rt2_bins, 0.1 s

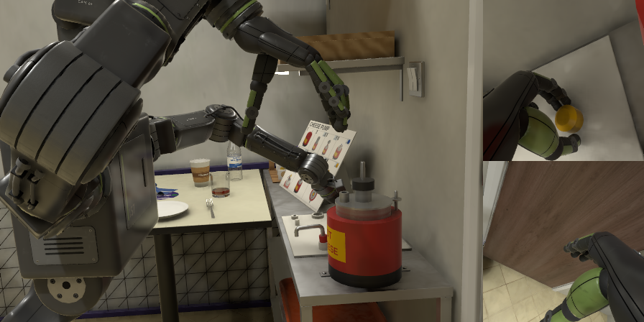R 379 -209 424, 0 0 -100, 100 0 0, 96, tips 15 -12 123, 21 106 124, 4 106 125, -13 107 122, -28 104 102. L 553 449 27, 0 1 -100, -91 -41 0, 42, tips 15 -18 124, 24 -75 125, 6 -75 125, -10 -40 66, -21 -39 59. Base. Camera 356 -836 501, -7 98 -19, 100 6 -6

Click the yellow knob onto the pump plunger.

0 128 128 128 128 128 128 0 128 128 128 128 128 128 128 128 128 128 128 128 128 128 128 128 128 128 128 128 128 165 128 127 128 128 129 128 128 129 128 128 128 128 128 128 128 128 128 128
